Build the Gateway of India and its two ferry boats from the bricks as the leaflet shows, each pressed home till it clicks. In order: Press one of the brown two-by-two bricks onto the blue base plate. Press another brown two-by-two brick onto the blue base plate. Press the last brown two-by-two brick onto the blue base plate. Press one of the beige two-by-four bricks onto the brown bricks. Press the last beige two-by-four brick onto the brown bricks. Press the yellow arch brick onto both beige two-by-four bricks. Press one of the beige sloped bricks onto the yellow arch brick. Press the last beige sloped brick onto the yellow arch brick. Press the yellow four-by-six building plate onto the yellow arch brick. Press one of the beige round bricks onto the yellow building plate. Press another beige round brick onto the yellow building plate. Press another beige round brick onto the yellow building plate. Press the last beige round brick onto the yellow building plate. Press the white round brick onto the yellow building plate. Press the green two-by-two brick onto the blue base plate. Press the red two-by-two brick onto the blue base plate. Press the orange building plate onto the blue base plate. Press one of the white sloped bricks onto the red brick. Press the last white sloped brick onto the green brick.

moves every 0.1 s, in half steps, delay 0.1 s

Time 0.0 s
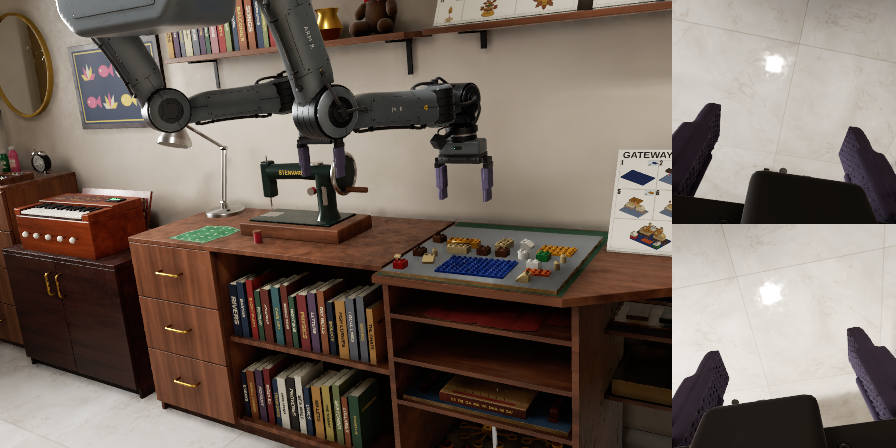C514 R562580610500600500583500444094e490520555 L483569662500600500583500444094e401517624

hold
B500500503
B502500510
B504500520
B506500530
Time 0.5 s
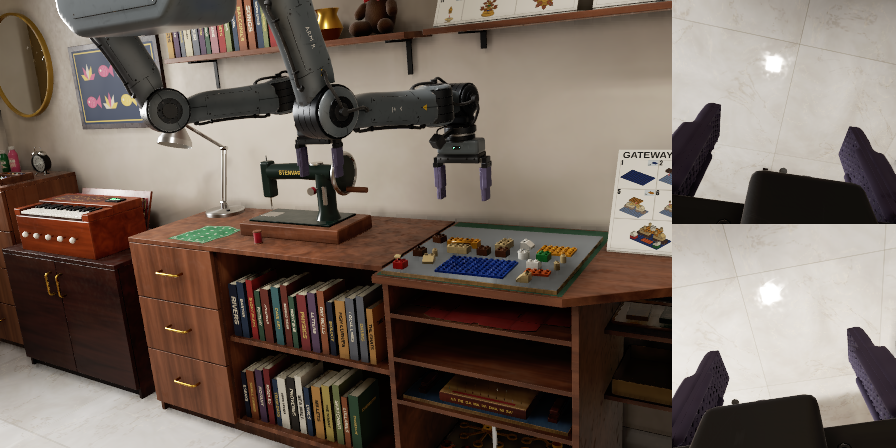C514 R561580615500600500585500447094e491520558 L480569664500600500585500447094e399517624

B508500539
B509499547
B511499554
B513498561
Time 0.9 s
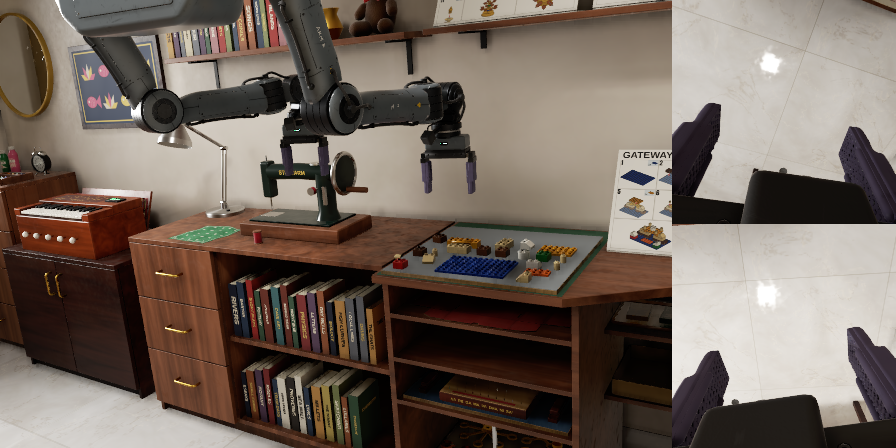C514 R555580639500600500591500459094e494520572 L468569676500600500591500459094e394517624

B515497567
B517496572
B518495575
B518494577
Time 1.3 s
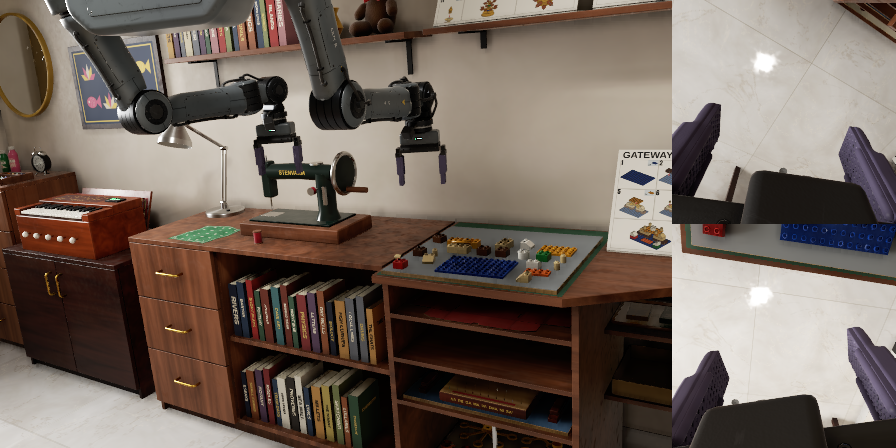C514 R541580673500600500598500480094e496520595 L448569690500600500598500480094e387517624

B518493578
B518491578
B518490576
B517489573
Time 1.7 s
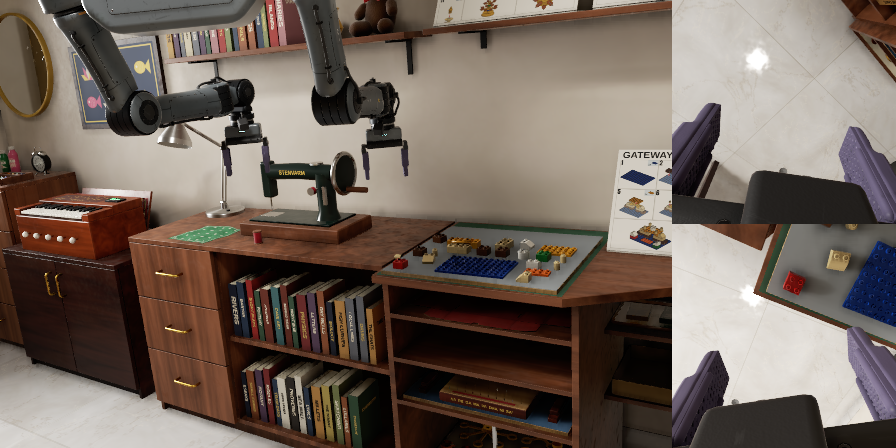C514 R519580706500600500600500505094e495520619 L425569701500600500600500505094e382517621

B515489569
B514488564
B512489557
B510490550
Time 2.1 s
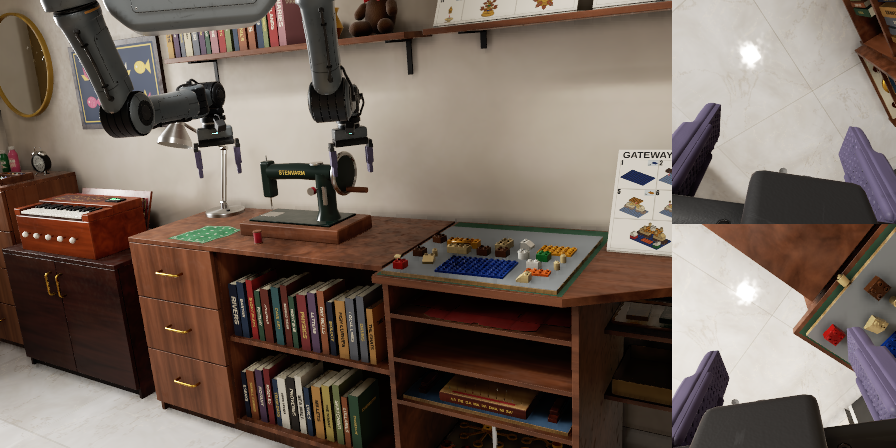C514 R498580729500600500597500524094e491520639 L407569705500600500597500524094e380517618

B508491542
B506493533
B503496524
B501499515
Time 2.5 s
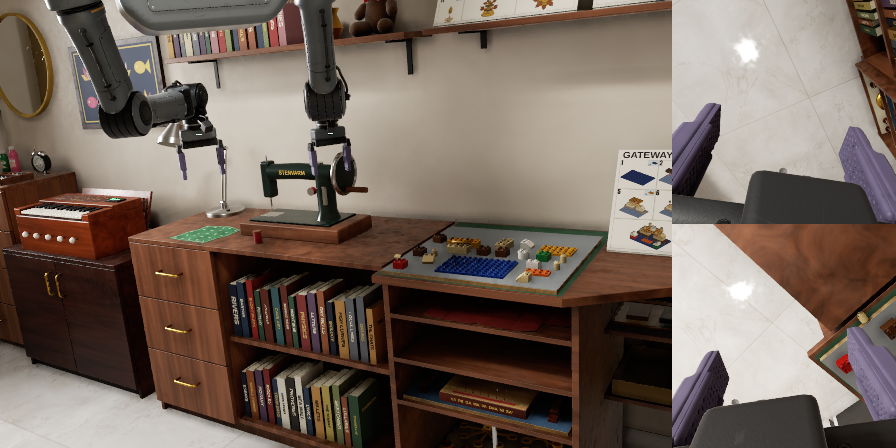C514 R485580739500600500594500535094e488520648 L397569705500600500594500535094e380517616

hold
hold
hold
hold
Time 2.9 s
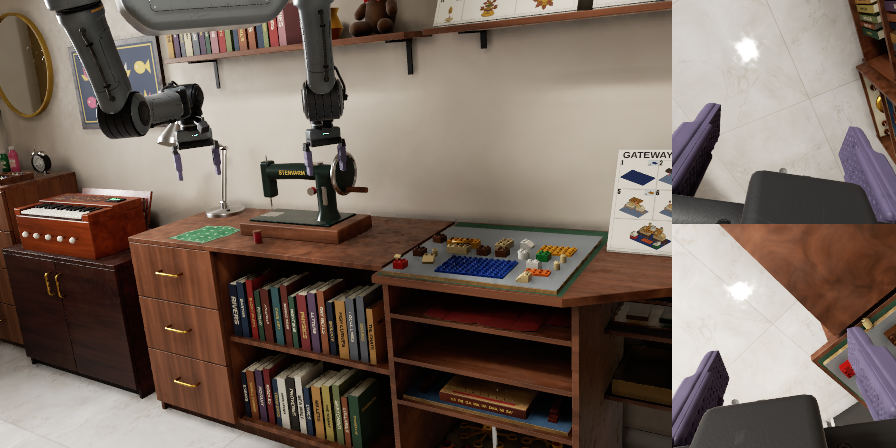C514 R483580739500600500593500536094e488520649 L396569704500600500593500536094e380517615

hold
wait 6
R517496480500506500500
R537492458500512500500e511510466
R554488439500516500500e519510449
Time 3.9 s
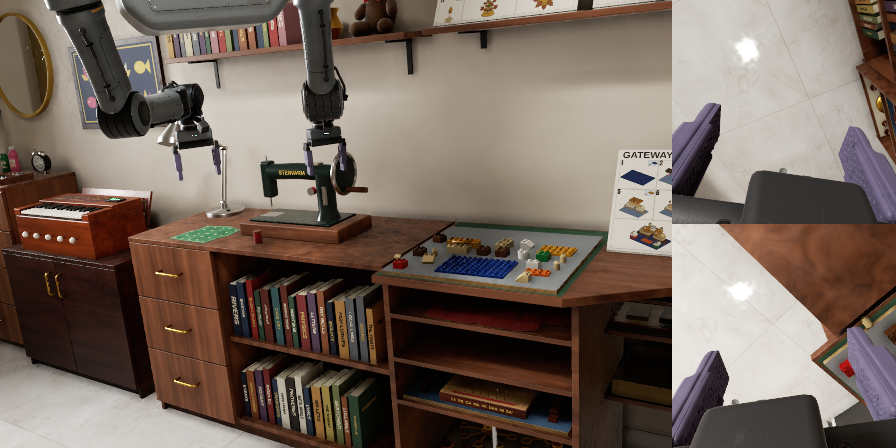C514 R486579736500600500595500533094e488521645 L396569704500600500593500536094e380517615

R567484428500520500500
R579480406500526502500
R586480394500526500500
R575484414500522500500
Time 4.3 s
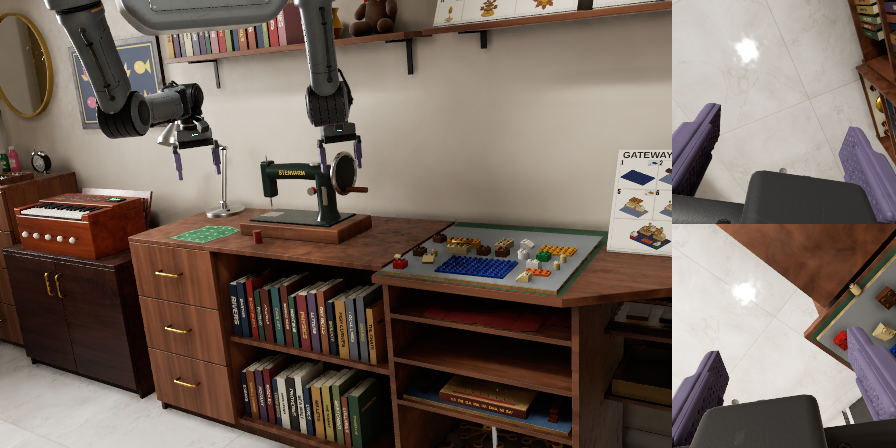C514 R500576721500600500598500518094e492523629 L396569704500600500593500536094e380517615

R566484426500522500500
R568484424498522500500
R571484423498522500500
R570484425500522500500
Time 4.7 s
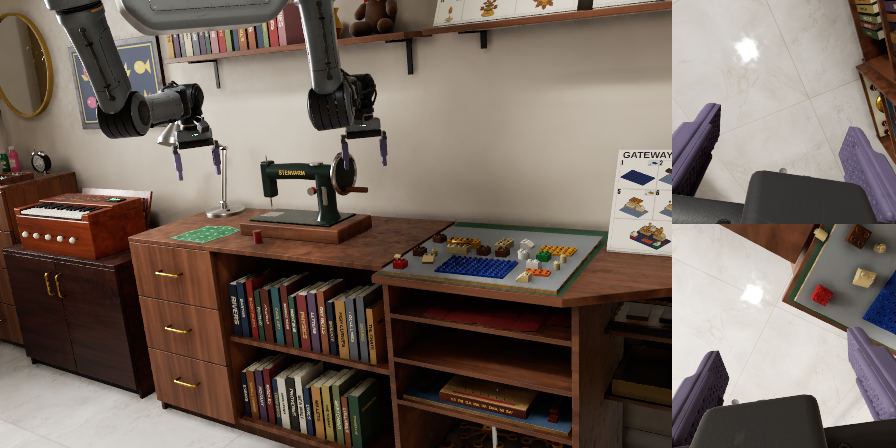C514 R516572703499600500600501501094e492523616 L396569704500600500593500536094e380517615

R568486424500520498500
R568484424499520498500e493494461
R568484424498522500500e493494471
R568484424500522500500e486496480
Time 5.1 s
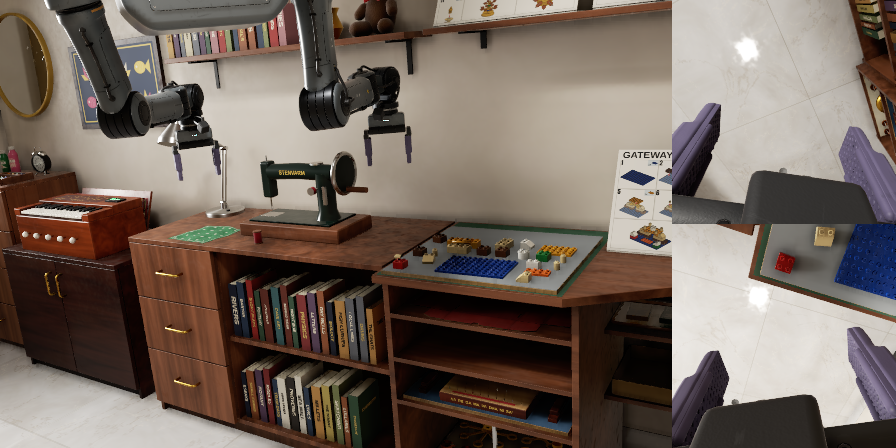C514 R531569686500600500599500485094e488521608 L396569704500600500593500536094e380517615

R568484426500522500500e487496486
R568484426498522500500e491498494
R567486428498520500500e494500499
R559488436498518500500
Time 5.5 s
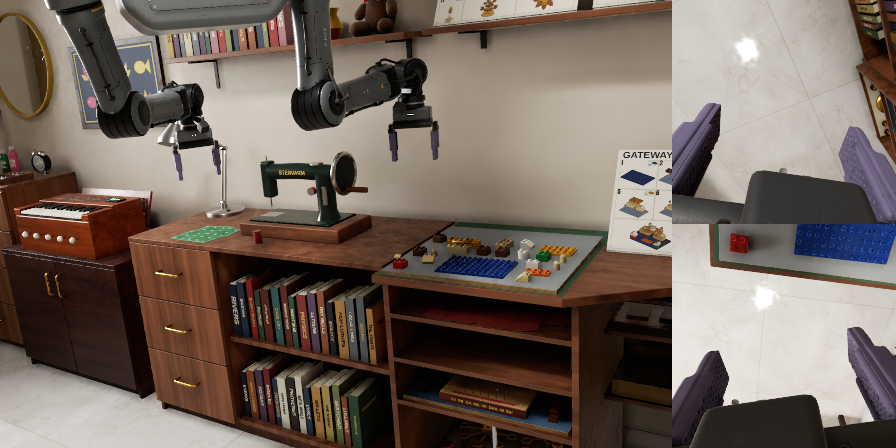C514 R546565669500600500595500468094e485521607 L396569704500600500593500536094e380517615

R548488448500514500500
R531492467500508498500
R515498483498504500500
R505500495498502500500
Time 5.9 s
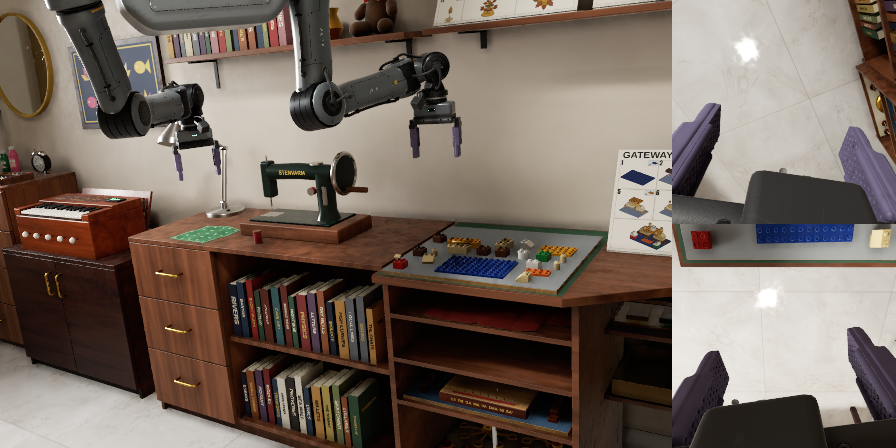C514 R555563659500600501592500460094e486521607 L396569704500600500593500536094e380517615

hold
R498500500
hold
R499504504500504500460
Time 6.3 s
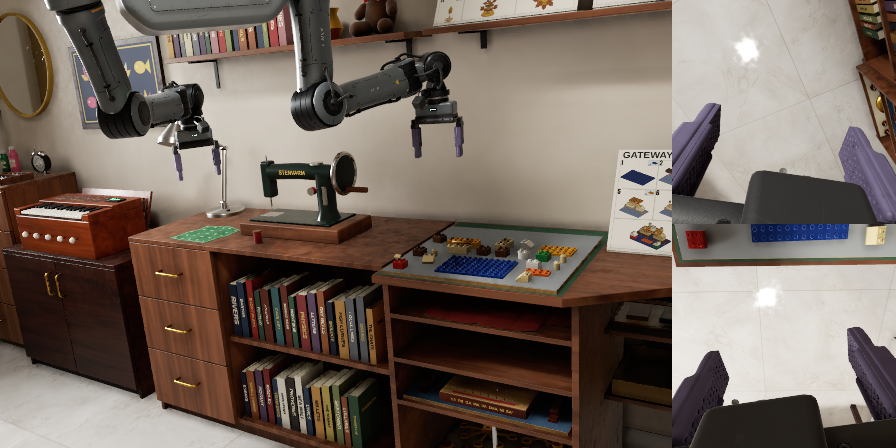C514 R556563659500600500591500459094e486521607 L396569704500600500593500536094e380517615

R496526526500520500460
R494550550500538500460
R490550572500556500500
R489538586500568500460
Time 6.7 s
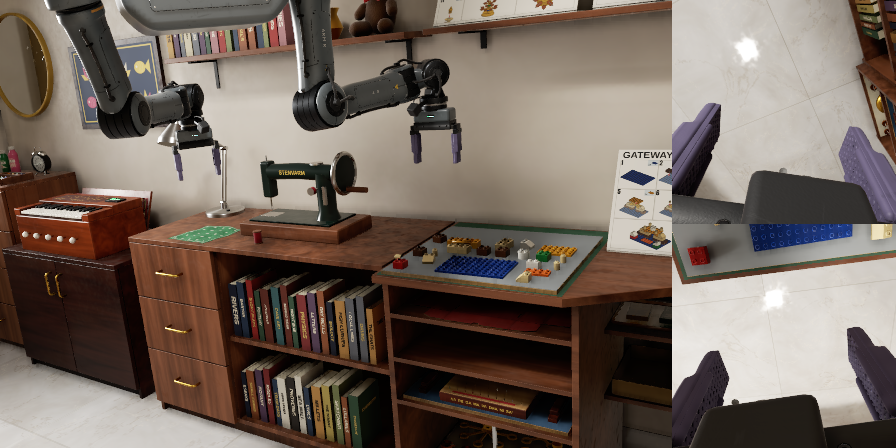C514 R554570667500600500581500441083e489522612 L396569704500600500593500536094e380517615

R487522592500574498468
R487510594500576498500
R488500590502574500500
R487490592502574500500
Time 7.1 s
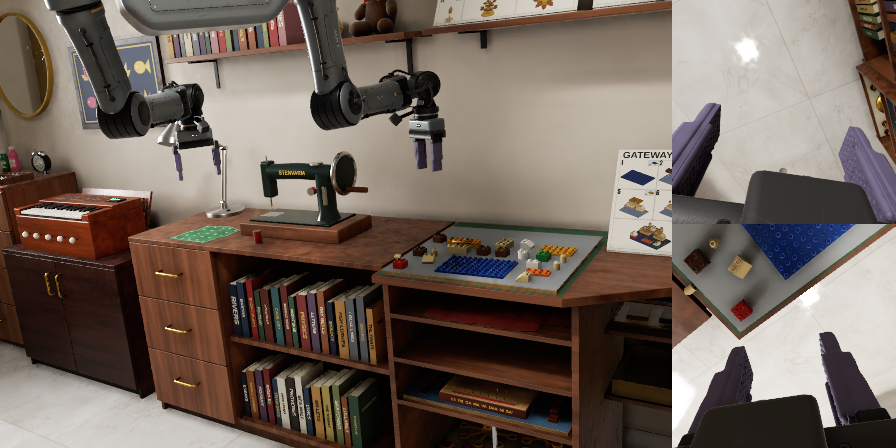C514 R552575687500600499536499407053e499523623 L396569704500600500593500536094e380517615

R485480591500574500500
R487474592500574500500
R488474590502574500500
R486474587502572500500
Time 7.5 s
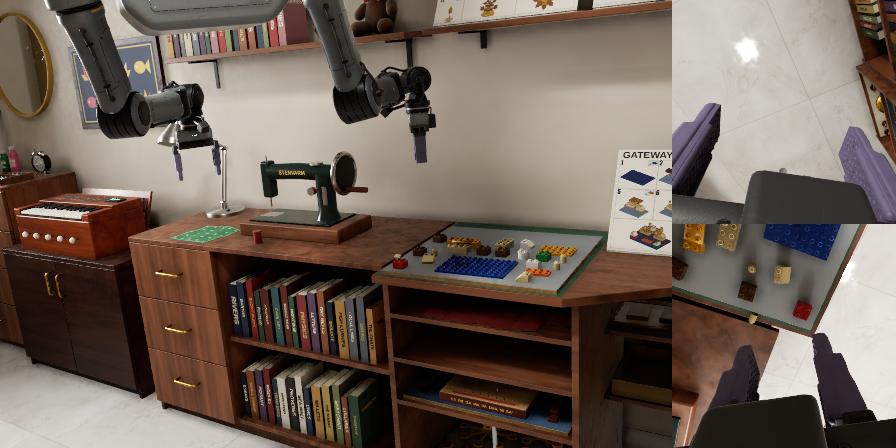C514 R549570707500600500479500402044e511520638 L396569704500600500593500536094e380517615

R488478571500558500500
R493482552500542500500
R496492526502524500500
hold
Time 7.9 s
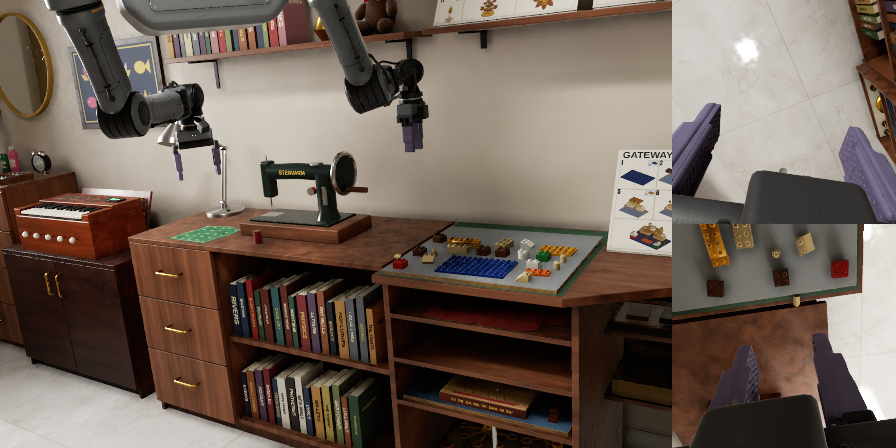C514 R547566722500600500443500418044e515516648 L396569704500600500593500536094e380517615

hold
hold
hold
R500504500 L500504500
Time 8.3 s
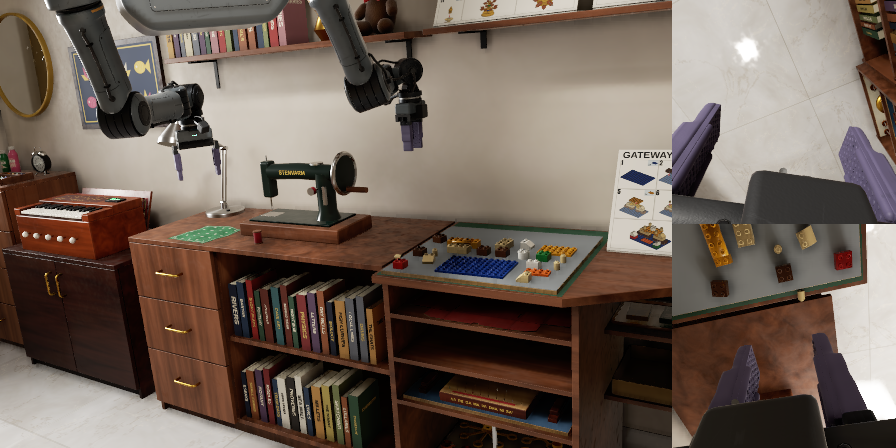C514 R547566722500600500442500419044e514516648 L396569704500600500593500536094e380517615

R500512500e498512500 L500512500e500512500
R500520500e500524498 L500522500e500524500
R500528500e502532499 L500530498e500532500
R500536500e502536500 L500534500e500536500
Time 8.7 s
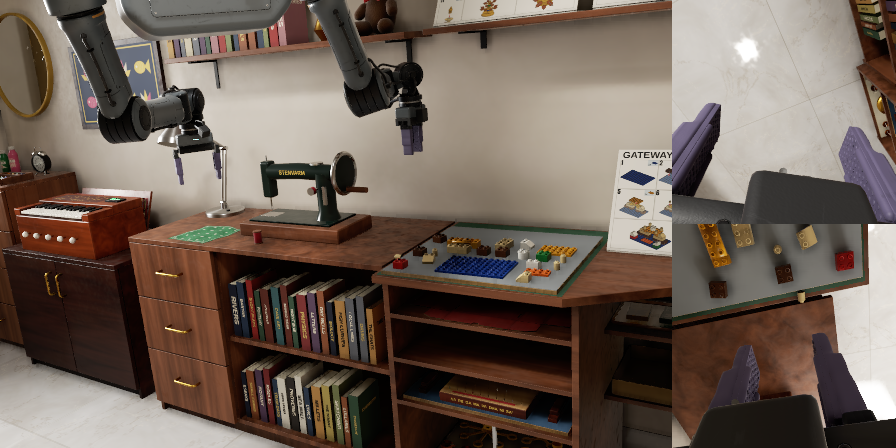C514 R547571722500600500442500419044e514521648 L396574704500600500593500536094e380521615

R500544500e498540501 L500542500e500540500
R500550500e491542504 L500550500e500540500
R500548500e493542502 L500548500e500540500
R500544500e498542501 L500544500e500540500
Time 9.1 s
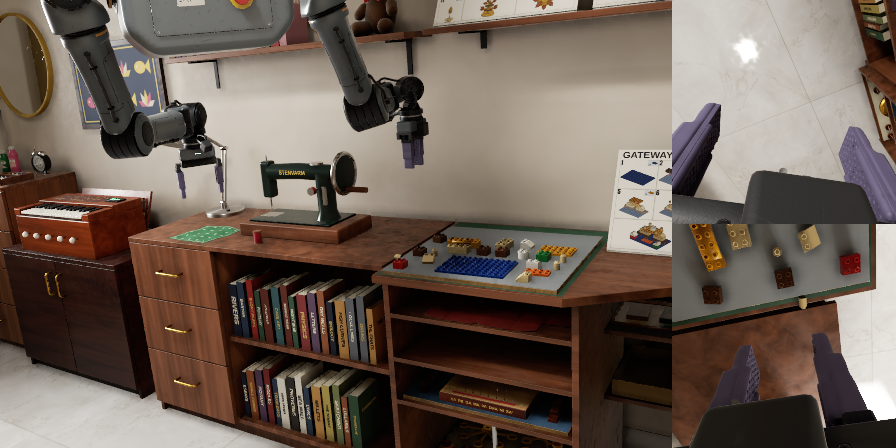C514 R547581722500600500442500419044e512530649 L396584704500600500593500536094e380530615

R502540500e500540500 L500540500e500540500
R500540500e500540500 L500540500e500540500
R500538500e502540499 L500536500e500540500
R500538500e500540498 L500538500e500540500
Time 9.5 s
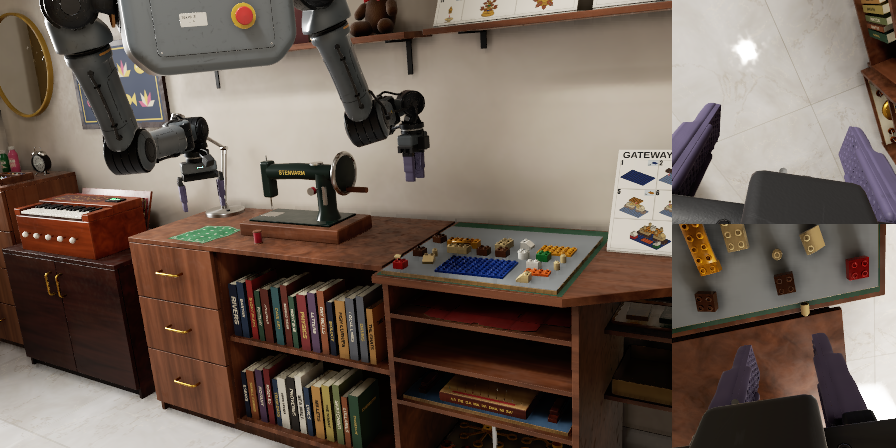C514 R547590722500600500442500419044e512539649 L396593704500600500593500536094e380539615

R500538500e502540499 L500538500e500540500
R500540500e500540500 L500540500e500540500
R500540500e500540500 L500540500e500540500
R500540500e500540500 L500540500e500540500
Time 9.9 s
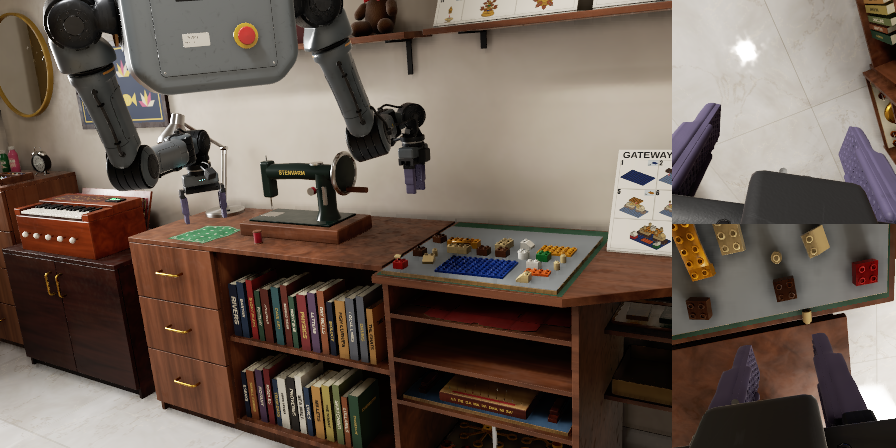C514 R547599722500600500442500419044e512548649 L396602704500600500593500536094e380548615

R500540500e500540498 L500540500e500540500
R500540500e500540500 L500542500e500540500
R500540500e500540500 L500538500e500540500
R500540500e500540500 L500540500e500540500
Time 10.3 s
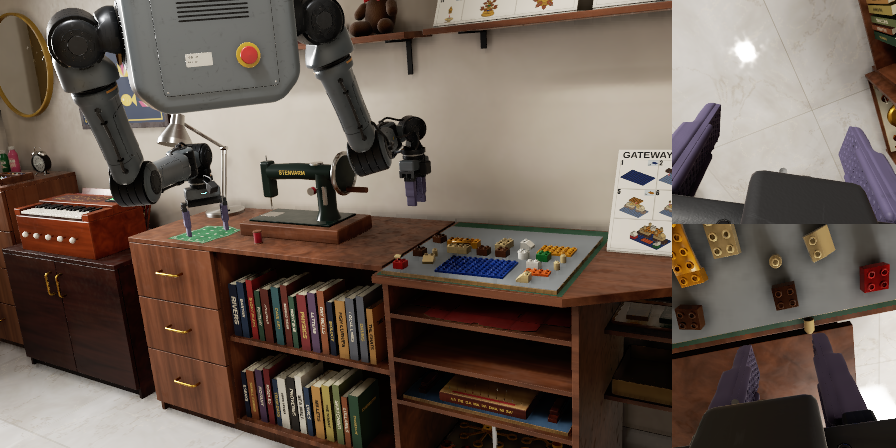C514 R547608722500600500442500419044e512557649 L396611704500600500593500536094e380557615

R500538500e502540499 L500538500e500540500
R500538500e502540499 L500538500e500540500
R500540500e500540500 L500540500e500540500
R500542500e498540501 L500542500e500540500
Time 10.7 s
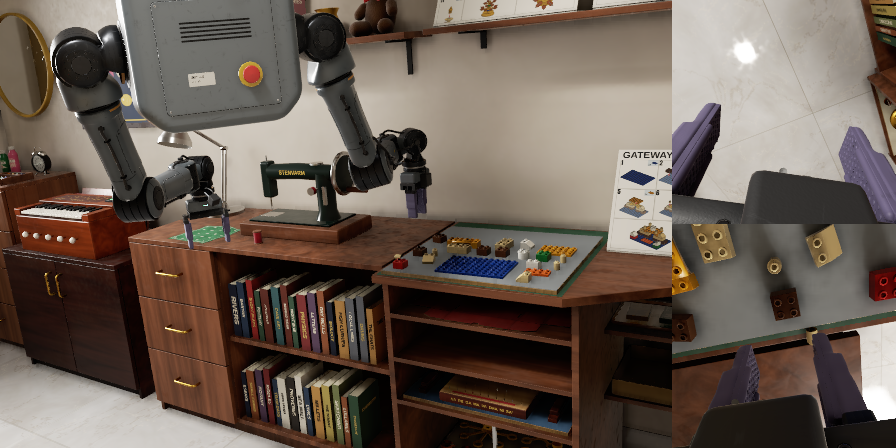C514 R547617722500600500442500419044e513566649 L396620704500600500593500536094e380566615

R500540500e500540500 L500540500e500540500
R500538500e502540499 L500538500e500540500
R500540500e500540500 L500540500e500540500
R500540500e500540500 L500540500e500540500
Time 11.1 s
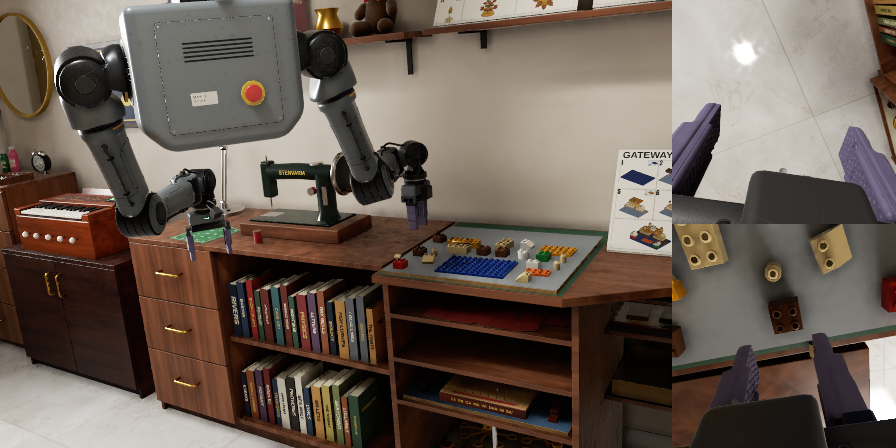C514 R547626722500600500442500419044e512575649 L396629704500600500593500536094e380575615

R500540500e500540500 L500540500e500540500
R500536500e502540499 L500536500e500540500
R500530500e509538496 L500530500e500540498
R500522500e511530497 L500522500e500534500
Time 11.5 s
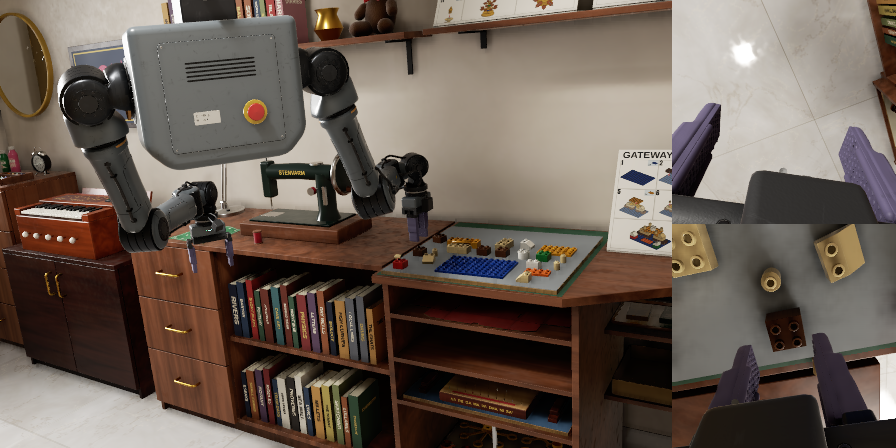C514 R547634722500600500442500419044e513584648 L396637704500600500593500536094e380584615

R502512500e507518498 L500514500e500520500
R500504500e500506500
Re496500501
hold
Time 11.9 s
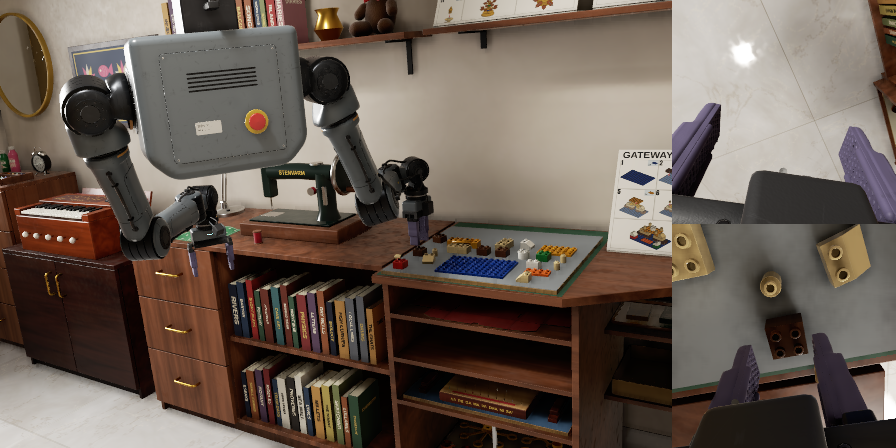C514 R547636722500600500442501419044e514586648 L396639704500600500593500536094e380587615

hold
hold
R500514498500496500500
R499528496500494500500
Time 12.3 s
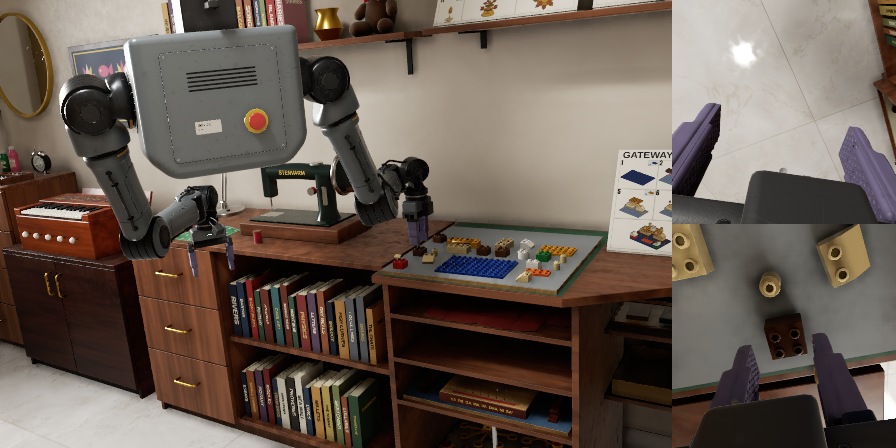C514 R547637722500600500443500418044e513587648 L396639704500600500593500536094e380586615

R497532497
R498530500
R500518500
hold
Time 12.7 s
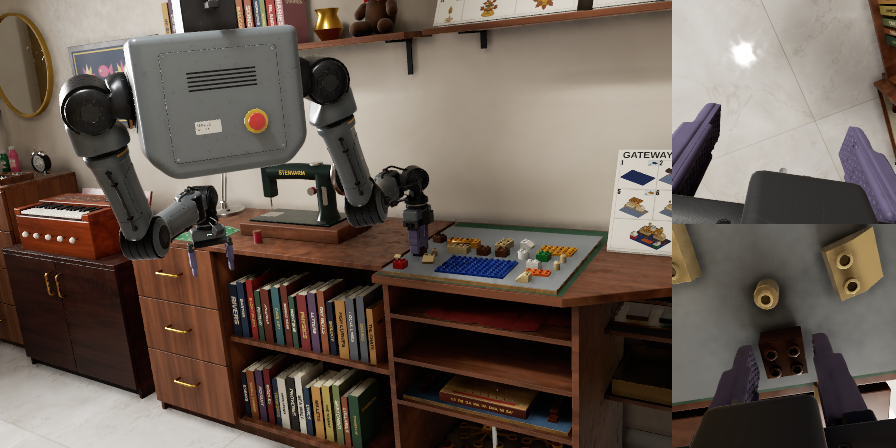C514 R546643721500600500444500417044e507588650 L396639704500600500593500536094e380587615

hold
R500500500500500500460
R500500500500500500460
R500500500500500500460
hold
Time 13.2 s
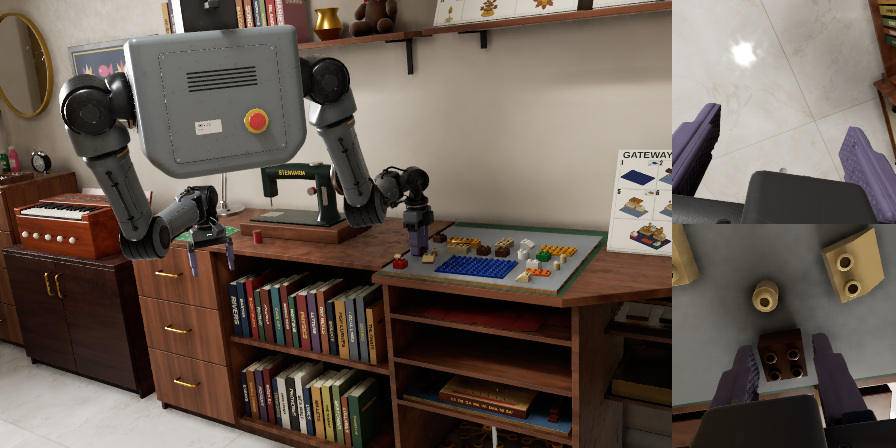C514 R547643721500600500444500417037e507588650 L396639704500600500593500536094e380586615

R500500500500500500469
hold
R500496500
R502478500
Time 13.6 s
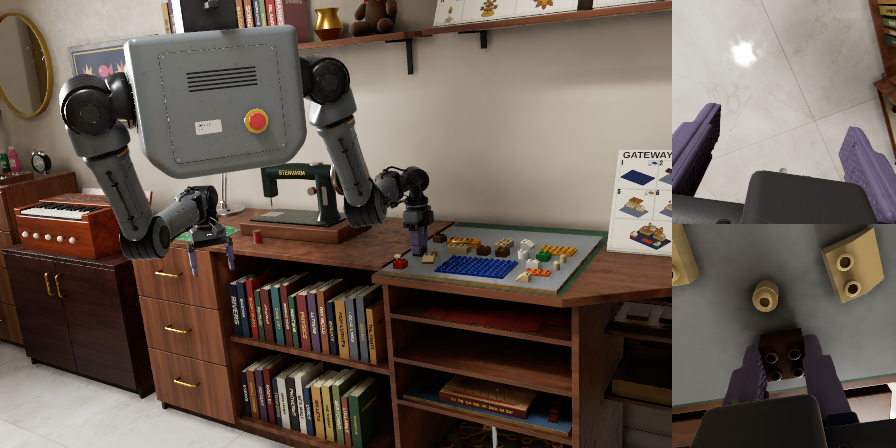C514 R546642721500600500444500417030e507588650 L396639704500600500593500536094e380586615

R505462497
R516466479
R529478460
R542490440500498502500
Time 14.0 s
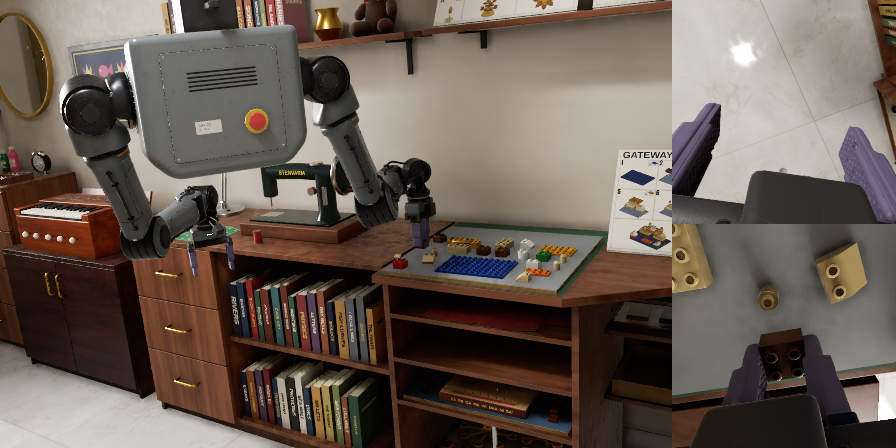C514 R550635717500600501444501417030e515587644 L396639704500600500593500536094e380586615

R551498426e503510447
R554502423498498500500e494510449
R551506426498498500500e496506460
R541512442500498500500e494504476
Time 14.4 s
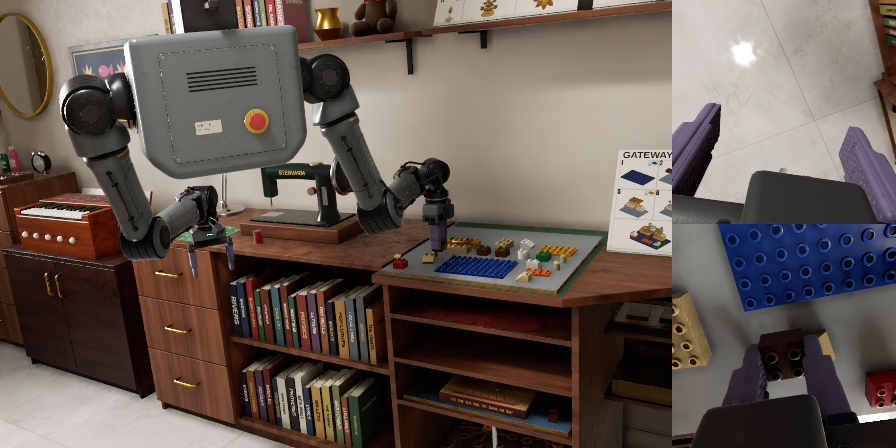C514 R561636700500600500446500416030e515589633 L396639704500600500593500536094e380587615

R528516462e490504489
R513514483e490504498
R505510497
R502506500
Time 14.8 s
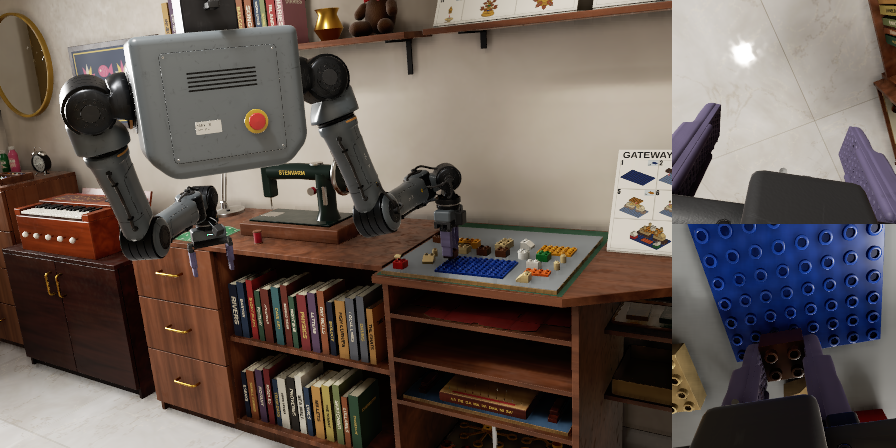C514 R565639695500600500446500416030e513590632 L396639704500600500593500536094e380587615

hold
R500502500
hold
hold
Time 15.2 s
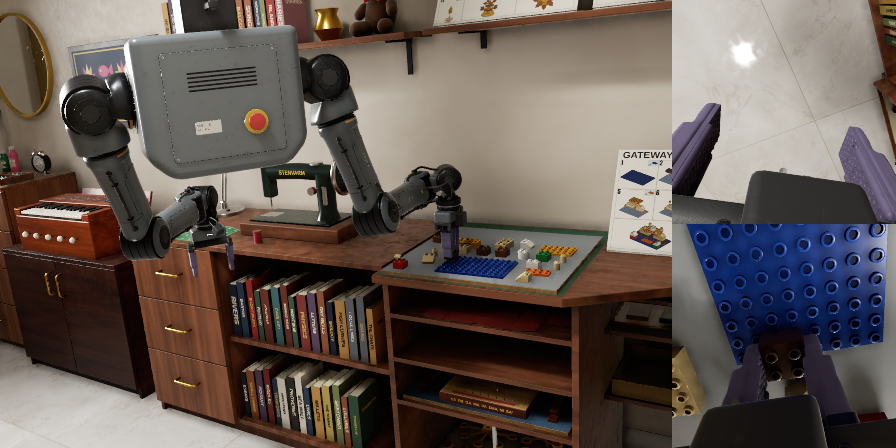C514 R565639695500600500446500416030e513590632 L396639704500600500593500536094e380587615

hold
R499502498
R497506495
R499508496
R500508500
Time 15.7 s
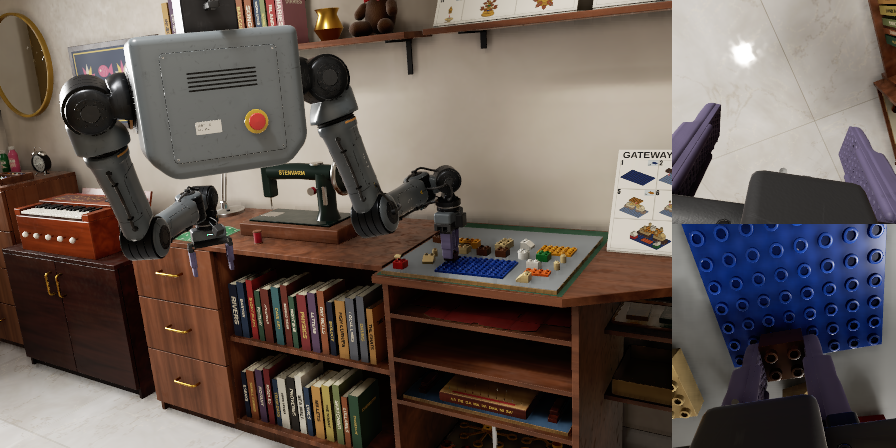C514 R565640694500600500446500416030e512590632 L396639704500600500593500536094e380587615

R500510502
R500512500
R500516500
R500516500
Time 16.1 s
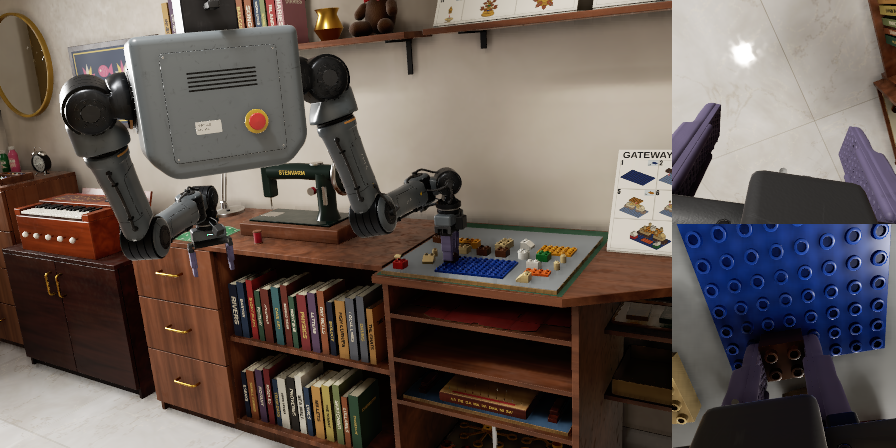C514 R565641694500600500446500416030e511590633 L396639704500600500593500536094e380587615

R498516500
hold
hold
R500508500
R500502500500500500510
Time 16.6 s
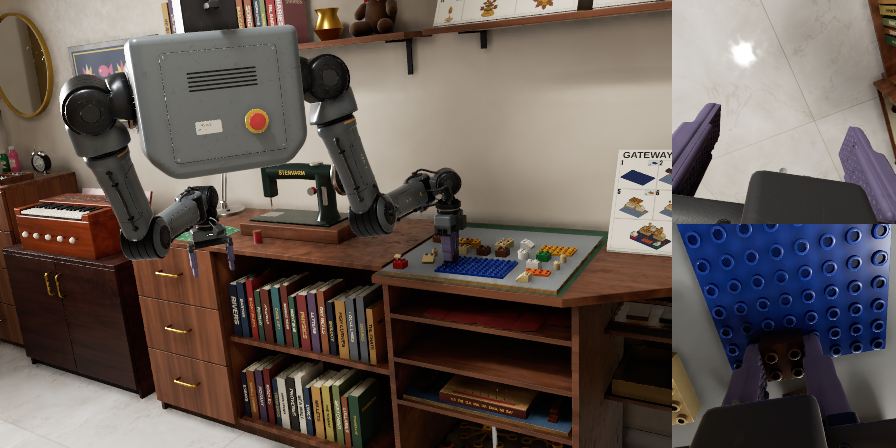C514 R565641694500600500446500416030e511590633 L396639704500600500593500536094e380587615

R500500500500500500508
hold
hold
hold
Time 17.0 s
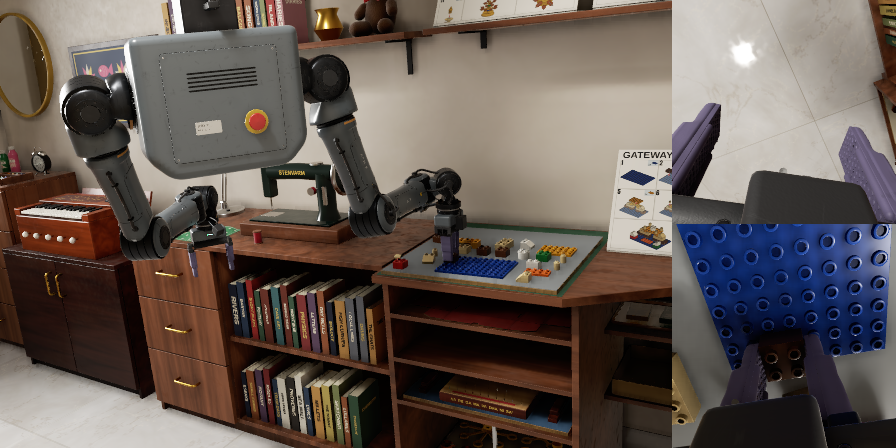C514 R565641694500600500446500416038e511590633 L396639704500600500593500536094e380587615

hold
R502496500
R502480500
R500462506500500500506
R500462525498502500500
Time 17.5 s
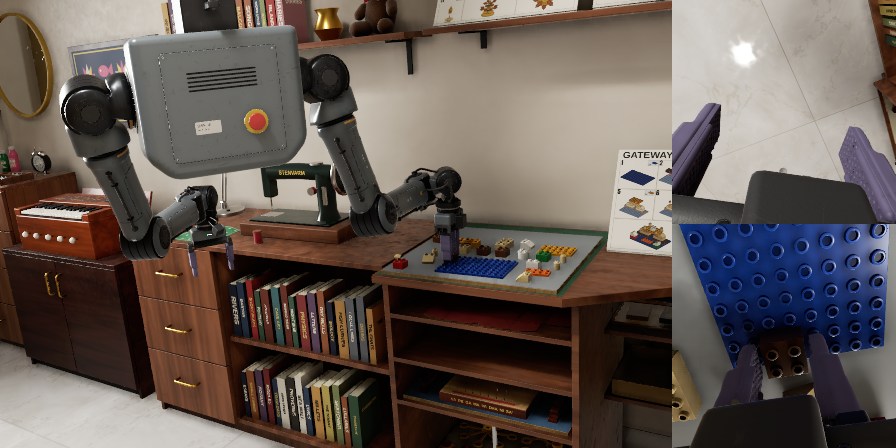C514 R565638695500600500446500416038e514589631 L396639704500600500593500536094e380587615

R500470548500506500500
R500484572500510500500
R498496590500510500500
R499500597500510500500
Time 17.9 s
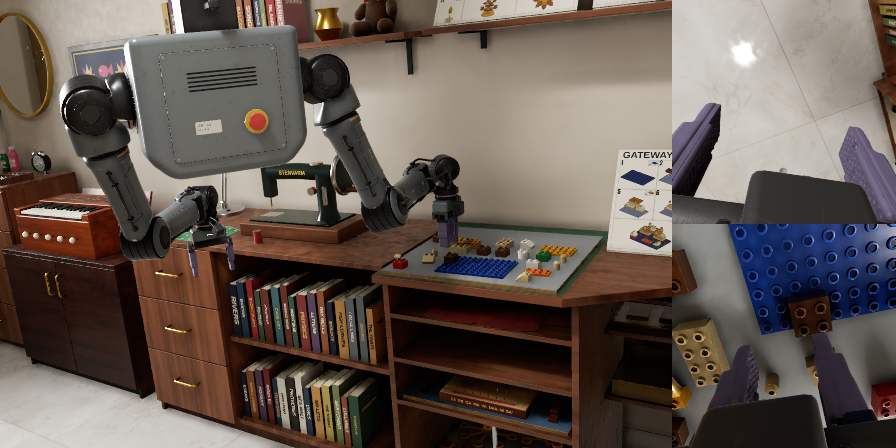C514 R566633707500600499441500419044e519586643 L396639704500600500593500536094e380587615

R500502597500512500500
R500500597502512500500
R499500597502512500500
R499500595500510500500
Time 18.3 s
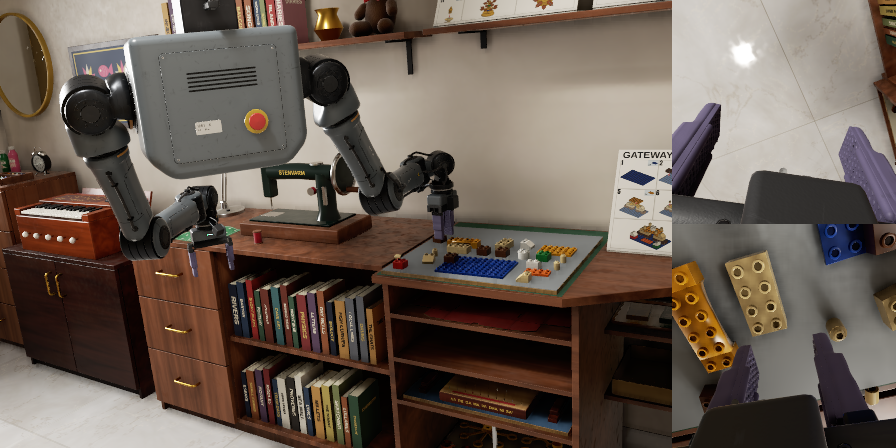C514 R566633729499600500434499425044e516579665 L396639704500600500593500536094e380587615

R500500591500510498500
R500504576502510499500
R500508558502508500500
R500512535
